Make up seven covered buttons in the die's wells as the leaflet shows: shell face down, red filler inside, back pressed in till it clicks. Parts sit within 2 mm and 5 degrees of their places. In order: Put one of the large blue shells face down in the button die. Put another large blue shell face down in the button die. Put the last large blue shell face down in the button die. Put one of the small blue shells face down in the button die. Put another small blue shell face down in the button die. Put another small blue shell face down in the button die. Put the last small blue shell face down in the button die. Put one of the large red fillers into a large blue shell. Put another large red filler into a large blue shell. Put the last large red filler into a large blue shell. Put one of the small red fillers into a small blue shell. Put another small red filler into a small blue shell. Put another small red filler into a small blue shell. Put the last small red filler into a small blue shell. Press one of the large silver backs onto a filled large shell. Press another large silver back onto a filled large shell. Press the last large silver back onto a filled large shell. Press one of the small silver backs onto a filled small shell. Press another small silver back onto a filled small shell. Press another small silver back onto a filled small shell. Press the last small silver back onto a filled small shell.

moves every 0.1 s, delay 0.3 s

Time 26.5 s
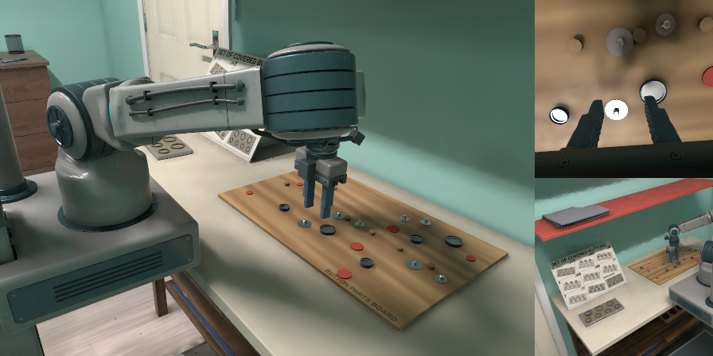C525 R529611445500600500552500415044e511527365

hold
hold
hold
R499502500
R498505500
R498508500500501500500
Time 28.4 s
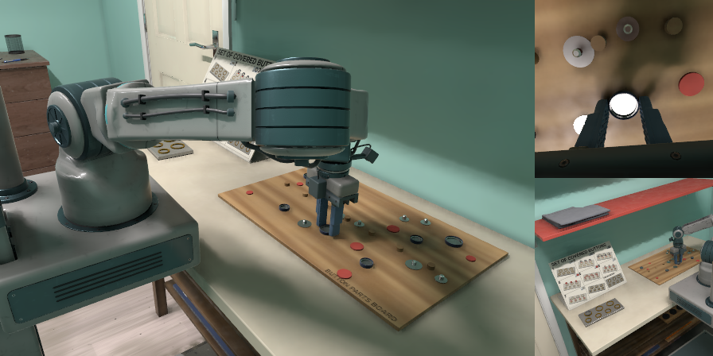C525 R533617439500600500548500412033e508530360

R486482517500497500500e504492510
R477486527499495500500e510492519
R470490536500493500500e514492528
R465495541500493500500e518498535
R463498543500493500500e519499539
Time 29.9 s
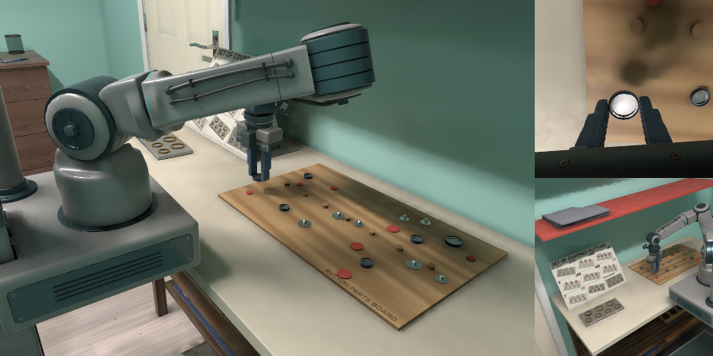C525 R495608486500600500570500428033e524525408

R463500543501493500500e488505556
R464500543501493500500e484505555
R464499544501493500500e482505552
R463499544501493500500e479506551
R463500544500493500500e476508550
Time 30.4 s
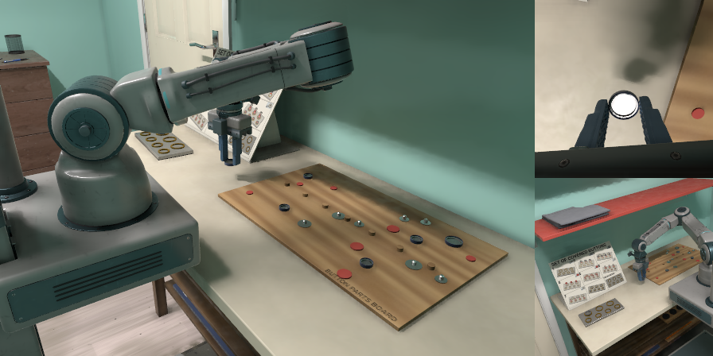C525 R476608509500600500578500437033e522528438

R463500543500493500500e473508548
R463500543501493500500e470508546
R463499543501493500500e468507543
R463499544501493500500e465507541
R463499544501493500500e462507539
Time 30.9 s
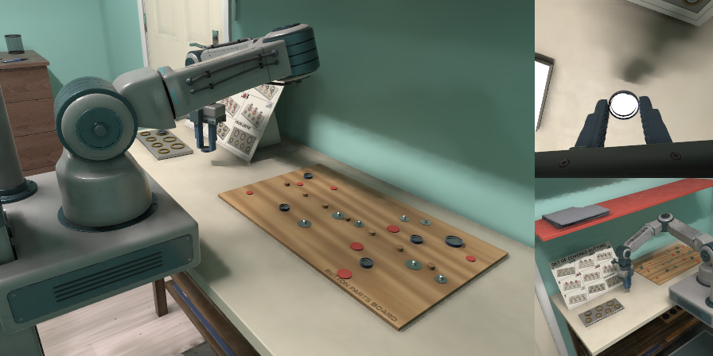C525 R458608532500600499585500448033e510531465

R463500543501493500500e460509537
R464501543501493500500e458511535
R466502541501493500500e458512531
R470503536501494500500
R477504527501495500500
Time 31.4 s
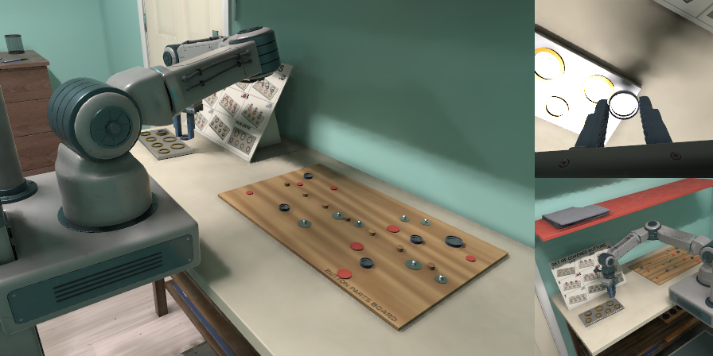C525 R440608555500600500591500459033e492535487

R485505519
R493507510501498500500
R498508503
R500506500
hold
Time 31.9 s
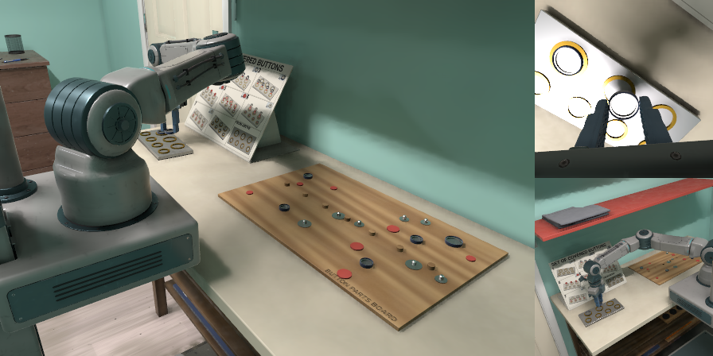C525 R426611572500600500595500468033e473540499

hold
hold
R500505500
R500509500
R500510500
R500507500
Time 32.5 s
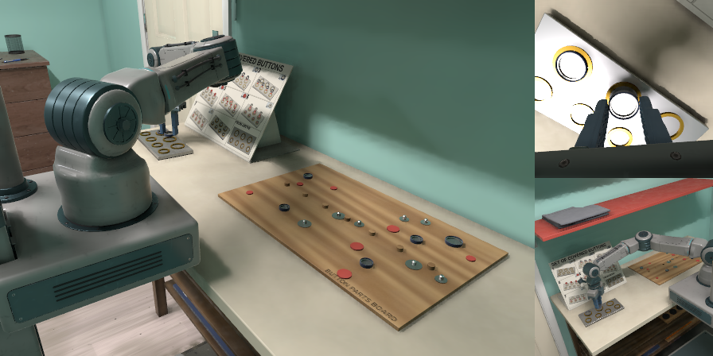C525 R426613573500600500595500469033e472541500

hold
hold
hold
R500500499
hold
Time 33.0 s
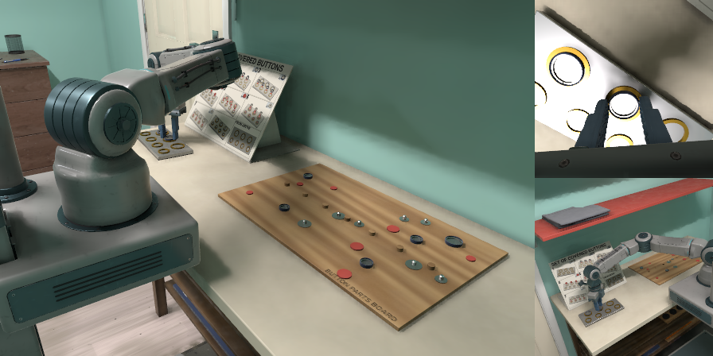C525 R425617573500600500595500469033e472543500

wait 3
R500500499500500500514
R500500499500500500511
R500500500
Re500506501
R500497500
R500492500
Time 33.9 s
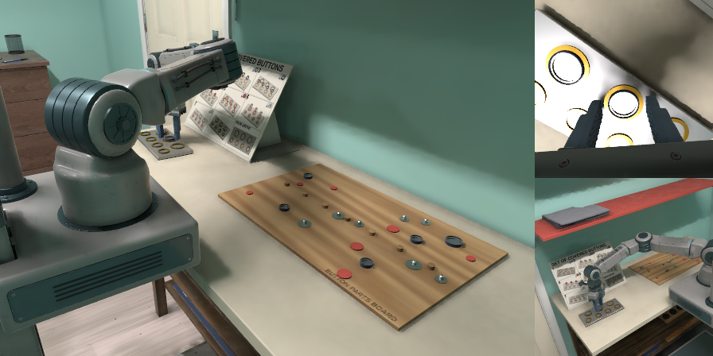C525 R425617572500600500595500469044e472543500

R505486495500501500500
R513483489499503500500
R525484481500504500500
R535488473500505500500e539486475
R541493466500506500500e544489470
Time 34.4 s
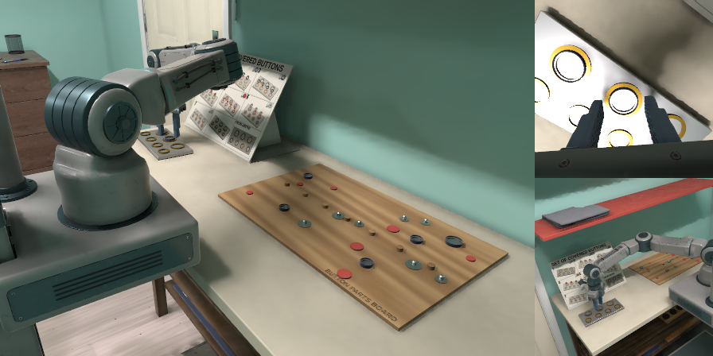C525 R426614572500600500595500468044e473542500

R545497464499507501500e545493466
R546498463499506500500e543492463
R547500463499506500500e540495462
R546500463500506500500e537495460
R546501463500507500500e534494458
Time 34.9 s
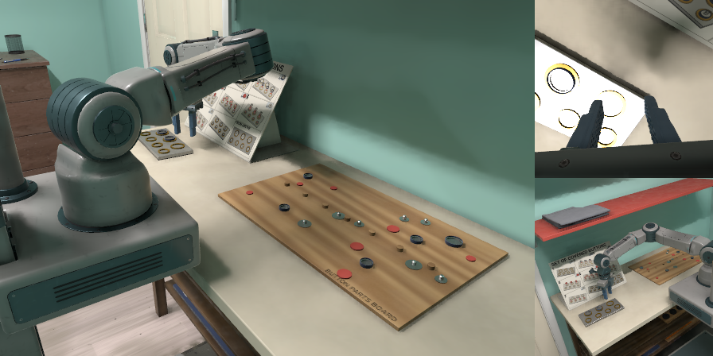C525 R443608558500600501591500459044e492536487

R546500462499507500500e531494456
R546500463499506500500e528495455
R546500463499506500500e525495454
R546500463499506500500e523496452
R546500463500507500500e520497451
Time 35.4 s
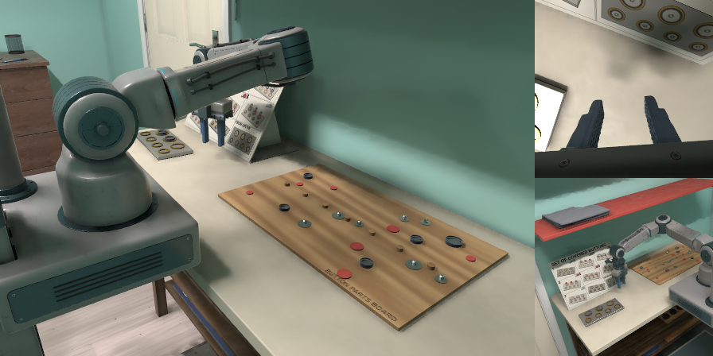C525 R466608538500600501586500449044e511532465

R546501463500507500500e517496450
R546500463499506500500e513496452
R546500464499506500500e510497453
R546500464500506500500e508499452
R546500463500506500500e505498454
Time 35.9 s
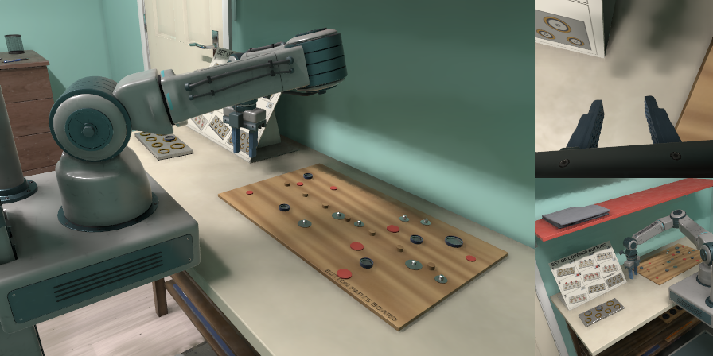C525 R490608518500600501580501440044e522530439

R546500463500506500500e503499455
R546500464499507500500e501500458
R545500464499507500500e499500460
R545500463500506499500e497500462
R546499463500506499500e496501465
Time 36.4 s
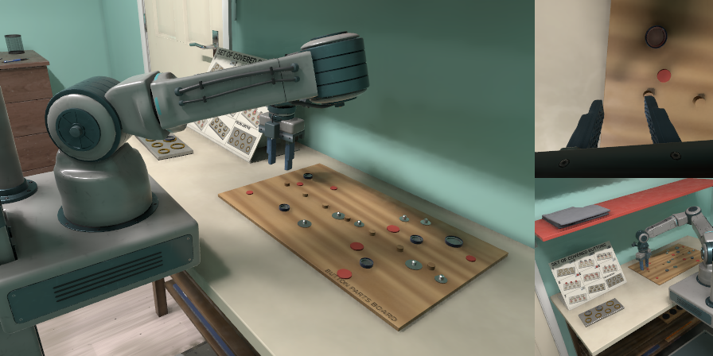C525 R513608499500600501573501431044e525529414

R546499463500506500500e495501468
R546500464500507500500e495503472
R546500464500507500500e495503475
R546500464500506499500e495503478
R546500463499506499500e495503480
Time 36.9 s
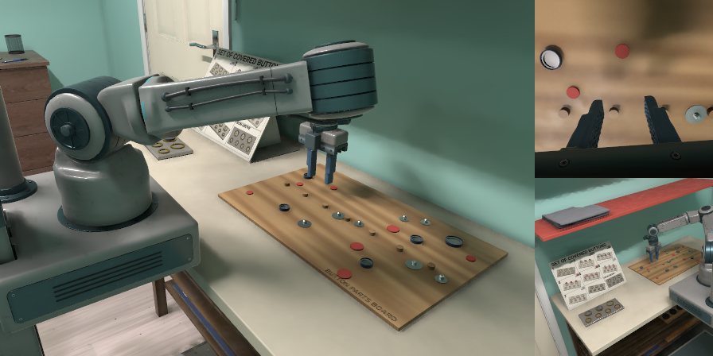C525 R536608479500600500564500424044e523530395

R545500463499506500500e495504482
R546500463500507500500e497505487
R546500464500506500500e497506489
R546499464500506499500e499507493
R546501464500506499500e500509496
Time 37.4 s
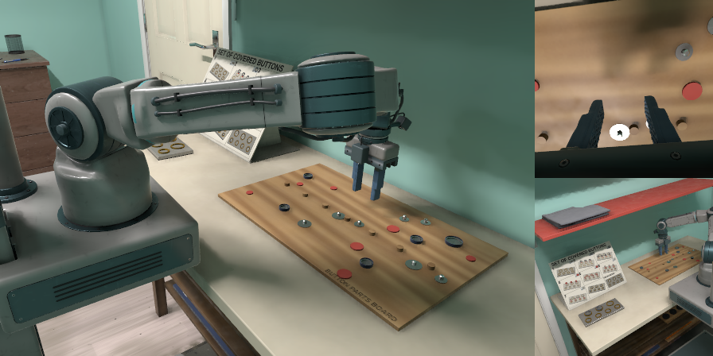C525 R559608460500600500555500417044e521532384

R546504464500507499500e502509501
R542509466500507500500e503512504
R537511471500506499500e505513507
R529510478499505499500e504512508
R520508486499504499500
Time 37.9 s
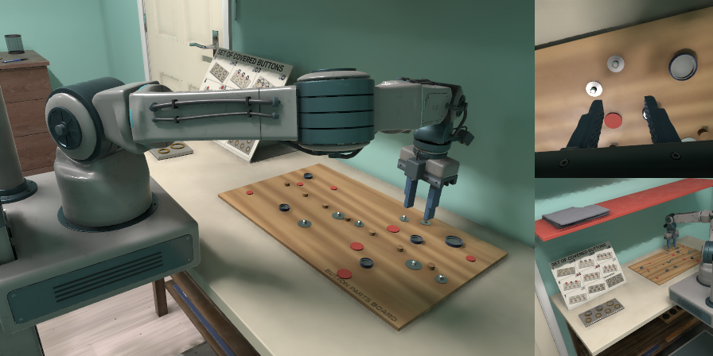C525 R582609440500600500545501411044e520536381

R511504492
R504502497
hold
R500500501
hold
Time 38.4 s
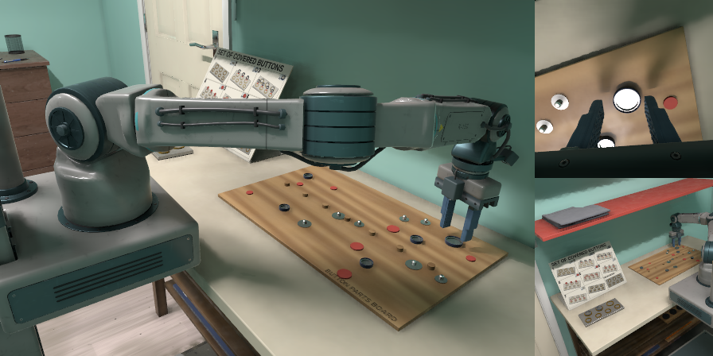C525 R595614429500600500538500407044e522541384

R499502500
R498506499
R498509499
R499510499
R500508500
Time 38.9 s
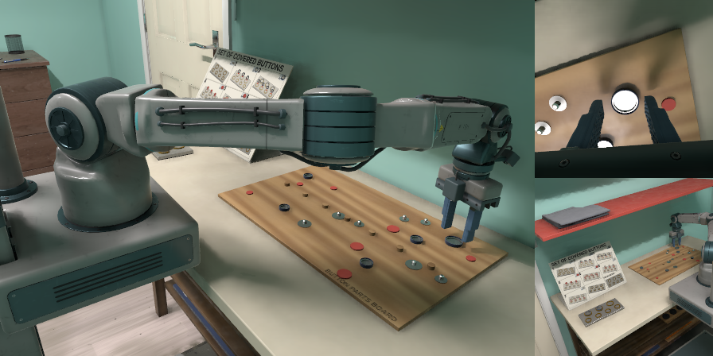C525 R596614429500600500538500407044e522541384

hold
hold
hold
R500500500500500500486
hold
